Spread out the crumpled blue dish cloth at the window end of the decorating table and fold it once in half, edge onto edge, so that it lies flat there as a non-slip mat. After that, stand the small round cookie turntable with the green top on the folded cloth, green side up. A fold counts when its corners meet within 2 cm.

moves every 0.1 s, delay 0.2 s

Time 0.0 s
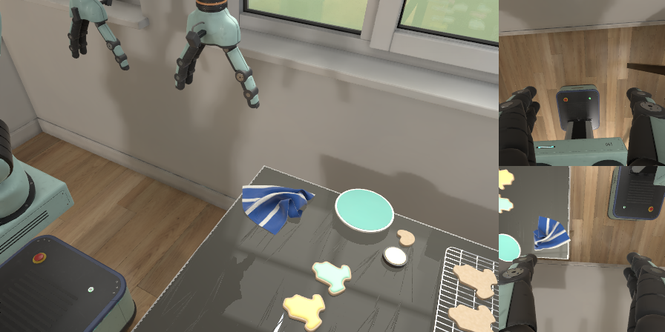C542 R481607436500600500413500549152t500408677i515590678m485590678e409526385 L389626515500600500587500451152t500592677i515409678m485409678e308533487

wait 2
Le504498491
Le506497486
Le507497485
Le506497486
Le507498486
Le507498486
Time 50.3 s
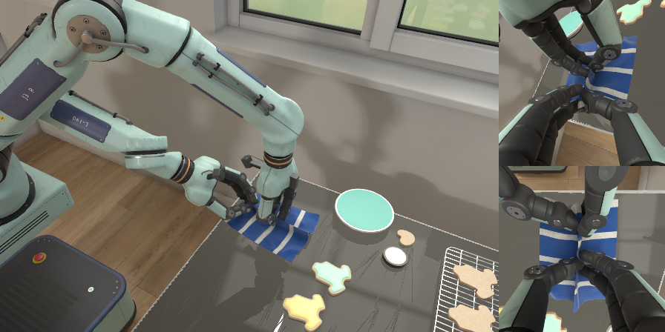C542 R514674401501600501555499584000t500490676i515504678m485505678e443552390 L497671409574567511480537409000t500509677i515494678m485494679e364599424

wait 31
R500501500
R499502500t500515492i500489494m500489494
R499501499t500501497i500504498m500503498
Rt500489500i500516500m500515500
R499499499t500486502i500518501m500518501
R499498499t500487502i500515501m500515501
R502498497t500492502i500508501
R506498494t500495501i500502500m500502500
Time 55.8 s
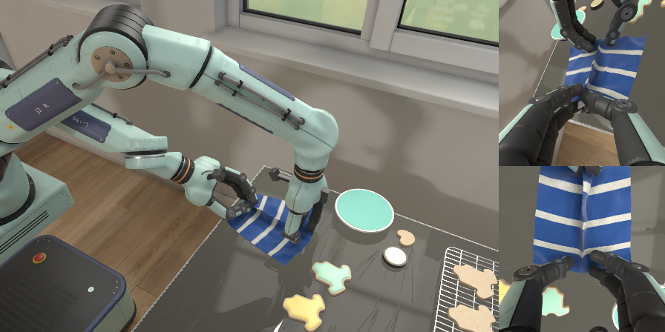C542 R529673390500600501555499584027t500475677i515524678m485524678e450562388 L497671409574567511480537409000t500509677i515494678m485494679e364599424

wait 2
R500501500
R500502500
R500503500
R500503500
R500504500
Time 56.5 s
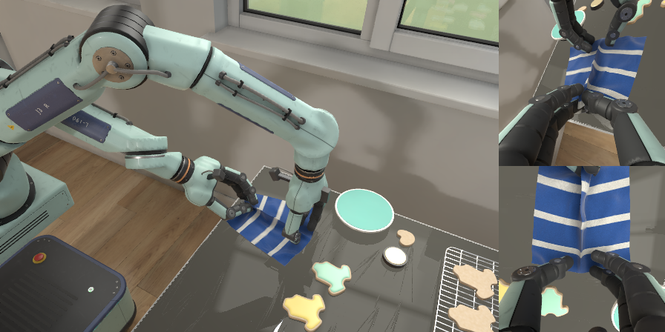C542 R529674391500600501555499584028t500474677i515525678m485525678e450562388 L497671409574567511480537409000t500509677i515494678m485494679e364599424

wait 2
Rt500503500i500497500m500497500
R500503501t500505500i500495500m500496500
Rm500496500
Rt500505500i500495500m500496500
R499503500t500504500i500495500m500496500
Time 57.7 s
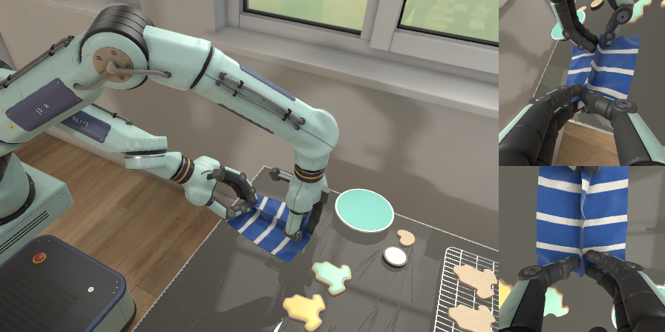C542 R529674391501600500555499584008t500484676i515514678m485516678e450563388 L497671409574567511480537409000t500509677i515494678m485494679e364599424

Ri500495500m500496500
Rt500503500i500496500m500496500
R499504500t500503501i500496501m500496501
Rt500503501i500496501m500496501
R499503500t500504500i500495500m500496500
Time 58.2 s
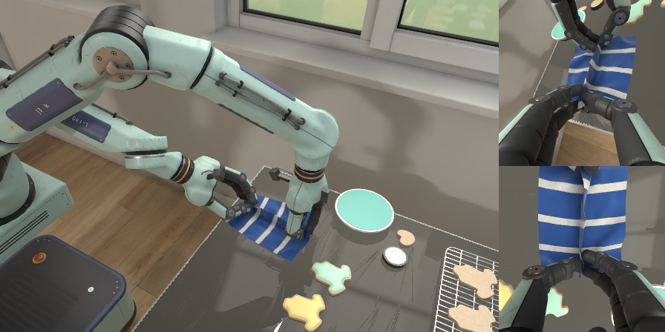C542 R529674391501600501555499584000t500489676i515507678m485509678e450562388 L497671409574567511480537409000t500509677i515494678m485494679e364599424

Rt500505500i500498500m500494500
Rt500505498i500495498m500496498
Rt500513494i500488495m500489495
Rt500521489i500481491m500483492
R499503500t500523488i500480490m500481491
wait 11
R500499501 L500497501
R500495502 L501493501
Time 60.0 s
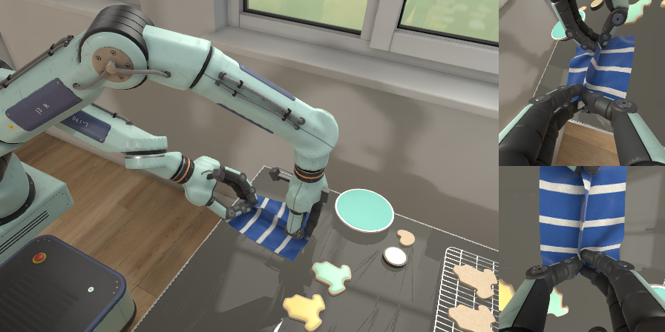C542 R529674391501600501555499584000t500491677i515506679m485507678e450562388 L497671409574567511480537409000t500509677i515494678m485494679e364599424

R501487502 L502487502
R501479503 L502483503
R502474506 L503478506
R504473509500500501500 L505475508
R507473512 L508474512500501499500
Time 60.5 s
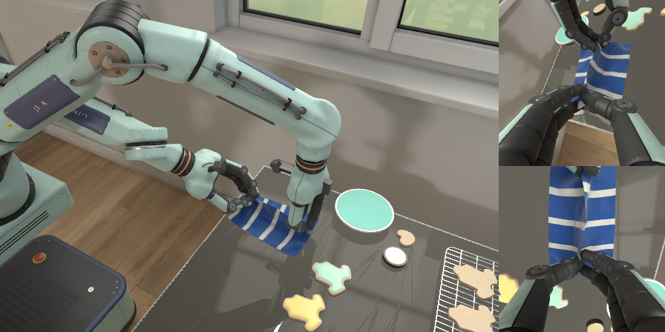C542 R530664393501600501555499584000t500491677i515506679m485507678e448560388 L498663411574567511480537410000t500509677i515494678m485494679e364596426

R509475515 L509476515500501498500
R511478517 L511479518500500497500
R512481519 L512481519500500497500
R512486519 L512487519499500497500
R511491518 L510490517499500496500
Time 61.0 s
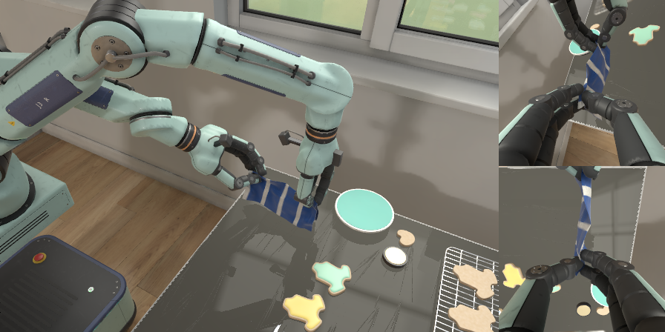C542 R535653400500600501555499584000t500491677i515506679m485507678e449561393 L503652418576564510480538410000t500509677i515494678m485494679e365595431

R508494513 L508495513500500496500
R505497509 L505497509
L503499504
R501500502
hold
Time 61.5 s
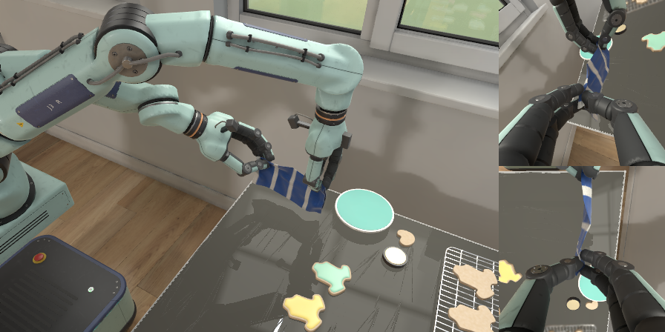C542 R539650406500600501555500584000t500491677i515506679m485507678e452565396 L507649425579561510482538409000t500509677i515494678m485494679e366597434

hold
hold
hold
hold
hold
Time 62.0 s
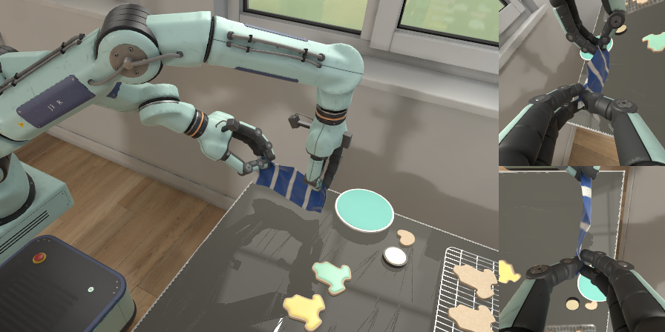C542 R539650407500600501555499584000t500491677i515506679m485507678e452565396 L507649424579561510482538409000t500509677i515494678m485494679e366598434

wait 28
Le501501505
hold
Le501501505
hold
R499500499 L499501500e501501506
R499503498 L498503499
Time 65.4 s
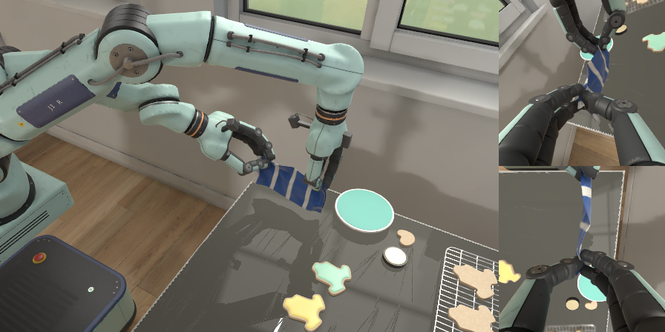C542 R539650407500600501555499584000t500491677i515506679m485507678e452565396 L507649424579561510482538409000t500509677i515494678m485494679e366598436

R498505496 L497506497
R495508493 L496509492500499501500
R492511489 L493512489500499502500
R490512485 L490513485500500503500
R489512482500500499500 L488513483501500504500
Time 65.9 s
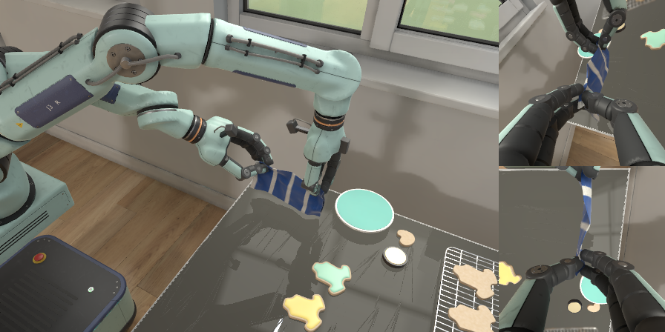C542 R537654404500600501555499584000t500491677i515506679m485507678e451564395 L505653422578562511482538409000t500509677i515494678m485494679e366598436

R487512481 L487513480501500504500
R487513479 L487513479500500503500
R487514480 L487514481500500502500
R487515481 L487515481500500502500
R488516481 L488517482
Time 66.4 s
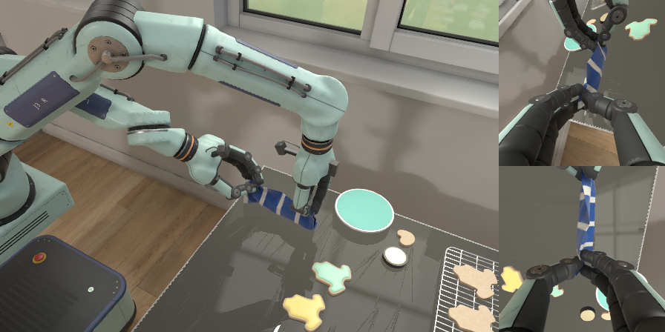C542 R530661394501600501555499584000t500491677i515506679m485507678e448559389 L499660412575566511480538410000t500509677i515494678m485494679e364595430

R489516483 L489517483
R490515485 L490516485
R491513488 L492512488e499500495
R494509492 L494509492e500501500
R497505495 L496507496e501501501
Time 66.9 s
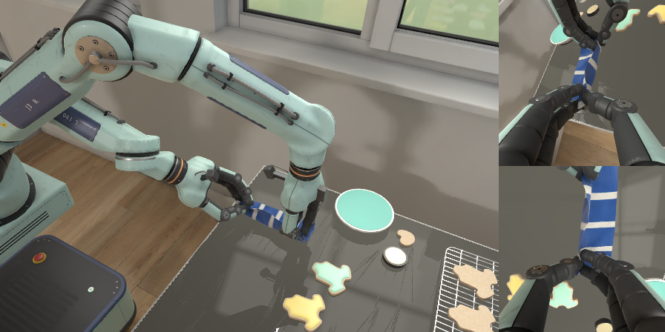C542 R525669385501600501555499584000t500491677i515506679m485507678e446557385 L493669403574567511480538410000t500509677i515494678m485494679e363594425

L498503498e501501501
R499501499
hold
hold
R500499501
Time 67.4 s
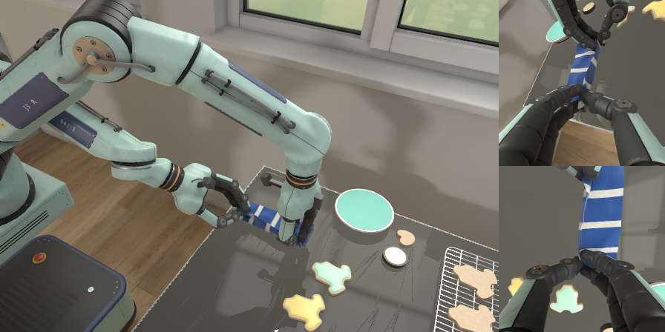C542 R524671384500600501555499584000t500491677i515506679m485507678e446557384 L492670402574567511480537410000t500509677i515494678m485494679e363595426

Rt500521489i500482491m500483492 Lt500478488i500516492m500519491
R499500499t500510493i500493495m500493495 L499500499499500500500t500489493i500506496m500508495
R498500497t500493499i500509499m500508499 L498500497498501501500t500506498i500491499m500491498
R496500495t500484500i500518500m500517500 L497500496498503502500t500516499i500482500m500483499
R496500494t500482502i500519501m500518501 L496501495497504502500t500518501i500481501m500481500
R495501492t500489501i500512501m500511501 L495501493495505503500t500512501i500488501m500488501
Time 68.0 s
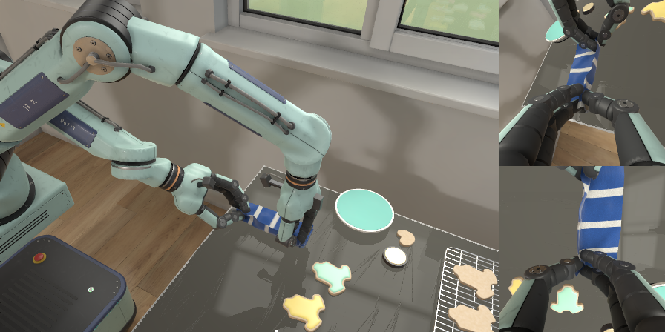C542 R523671383500600501555499584006t500485675i515513677m485513677e446557384 L492670401573568508477535409005t500515675i515487677m485487677e363594427

R494502491 L494501492494505503500t500504501
R493502491i500501500 L494501492494505503500i500499500
R494501491 L494501492495506504500t500499500
R495500492t500501500 L495500493495505503500
R496500494 L496501495496504503500
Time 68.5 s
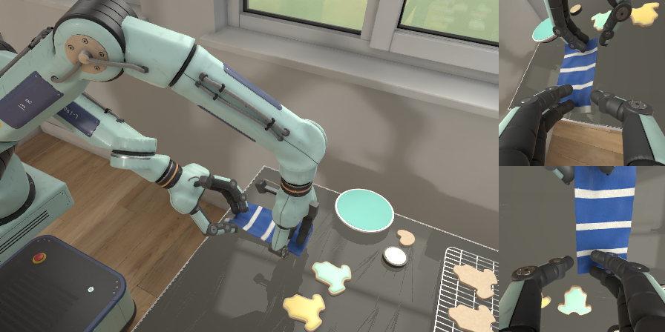C542 R521672379501600501555499584028t500474676i515524678m485524678e445556382 L489671397570571497469527409028t500526677i515476678m485476678e364592434

R497500495 L497501496497503502500
R498501497 L498500498498502501500
hold
R499500500
hold
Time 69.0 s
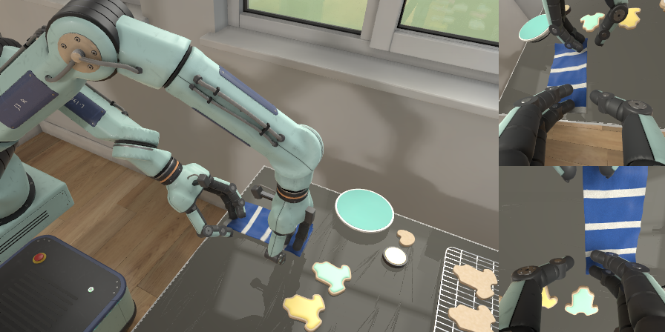C542 R519672376501600501555499584027t500475676i515524678m485524678e444555381 L487672394567574489463520410027t500526676i515476678m485476678e365592438

hold
R499494499t500497500i500502500m500502500 L499495499t500503500i500497500m500497500
R499489498501499500500t500494500i500506500m500506500 L498489498t500506500i500494500m500494500
R501483499t500491500i500509500m500509500 L494481500t500506500
R506479502500498499500t500489500i500511500m500511500 L490476503499500499500
R513477509499496498500t500489500i500511500m500511500 L486473510498501499500
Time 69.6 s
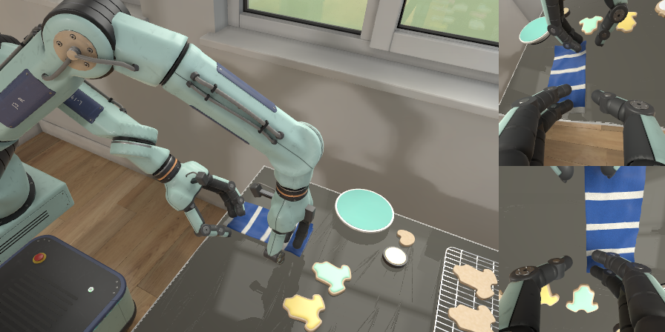C542 R519667375501600502554498584041t500467677i515531678m485531678e442553380 L486666394567573489463520409038t500531676i515470678m485471678e364588438

R520477514498494497500t500489500i500511500m500511500 L482472517497501499500m500499500
R528481520498494496500t500489500i500511500m500511500 L480473525497501498500
R532484524498493496500t500489500i500511500m500512500 L478475529496502498500
R534486526498492495500t500489500i500512500m500512500 L476476530496502498500e480465535
R535488527498492495500t500489500i500512500m500512500 L476478531496501498500e478468533
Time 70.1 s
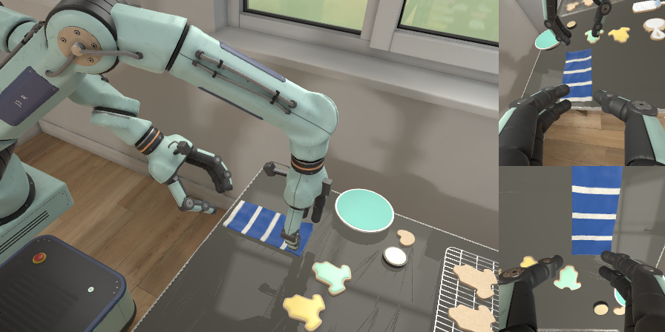C542 R533657385506600499544498590075t500450677i515548678m485548678e444555384 L476652405570570483461517409040t500532676i515470678m485470678e356568449

R535491525498492495500t500489500i500512500m500511500 L474481530496502498500e476470527
R536495525498491495500t500489500i500511500m500511500 L473485531496502498500
R536498525497491494500t500489500i500511500m500511500 L472488531496502498500
R536500526497491494500t500488500i500511500m500512500 L472490530495502498500
R533501523498492494500t500489500i500511500m500512500 L474492527496501498500e478476498
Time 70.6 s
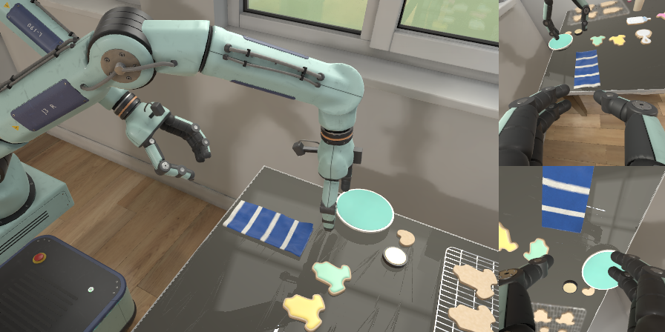C542 R552654398515599496529499596110t500433677i515566679m485566679e453567393 L462643421572565476459512409040t500532676i515470678m485469678e342551460

R528502519499493495500t500489500i500511499m500511499 L477494523497501498500e481481497
R521501513499495496500t500489500i500511499m500511499 L483495516498501499500e487488501
R514501509499497498500t500491500i500511499m500511499 L489498512498501500500
R507500505t500489500i500511500m500511500 L495499505
R502500501500499499500t500494501
